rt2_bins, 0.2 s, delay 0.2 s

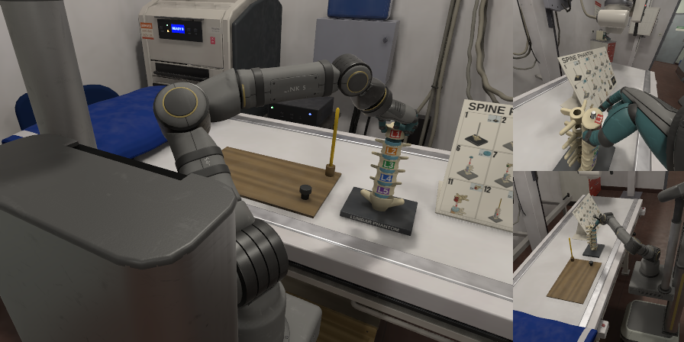R 512 -134 233, 62 8 -78, 12 -99 -1, 23, tips 12 15 104, 12 63 105, 6 38 53. Base. Camera -280 -195 515, 78 41 -47, 47 -88 1

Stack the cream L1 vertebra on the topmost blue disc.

0 128 128 128 128 128 128 166 127 111 131 126 144 131 128 128 128 128 128 128
